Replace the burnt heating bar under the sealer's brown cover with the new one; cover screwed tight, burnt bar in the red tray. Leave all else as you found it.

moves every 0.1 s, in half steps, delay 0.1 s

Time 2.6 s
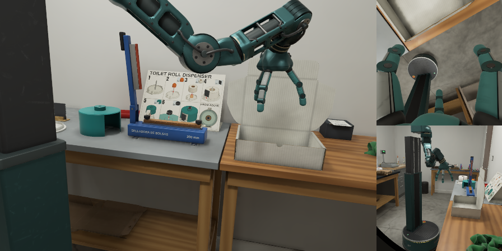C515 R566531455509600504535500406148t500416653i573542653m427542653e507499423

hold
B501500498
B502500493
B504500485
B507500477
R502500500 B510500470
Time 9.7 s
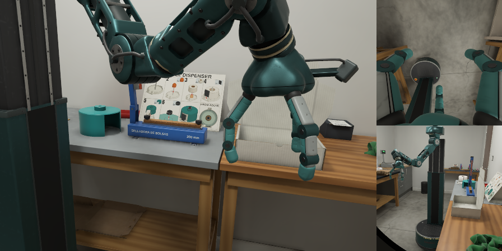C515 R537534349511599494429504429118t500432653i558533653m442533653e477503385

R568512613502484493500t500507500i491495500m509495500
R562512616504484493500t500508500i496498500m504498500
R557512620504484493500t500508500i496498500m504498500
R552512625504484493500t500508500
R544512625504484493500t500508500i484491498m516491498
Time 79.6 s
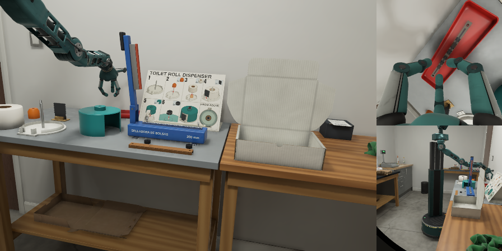C515 R395558630500593537501537407037t500473653i523513652m477513653e383500528

hold
hold
hold
R499490488t500498500i503502500m498501500
R496478474
R491468455t500498500
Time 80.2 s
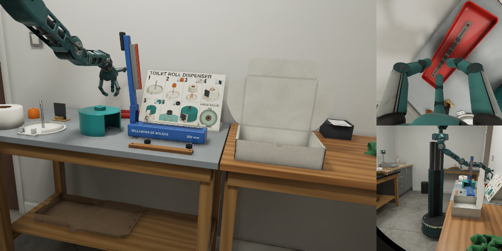C515 R395557630500593537501537407038t500473653i523513653m476514653e383501527

R485460442
R479460425502498500500
R469464409502494501500
R460474392502490501500
R452486384504486501500
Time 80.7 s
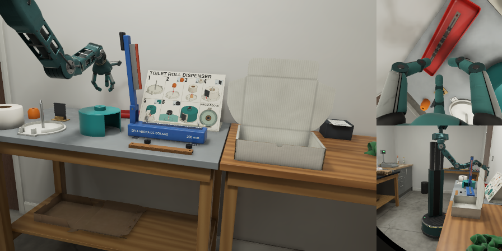C515 R391548613499592539502539408042t500471653i526515653m475514653e380519512

R450496383504484501500
R448500383505484503500
R448500383505484503500
R448502383507484502500
R448502383506484500500
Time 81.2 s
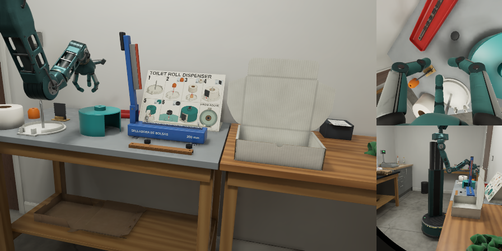C515 R378546583493590543513544411042t500471653i526515653m475514653e374534486

R448502383504484501500
R448502385505484503500
R452502392505484503500
R459500409504486501500
R470500438
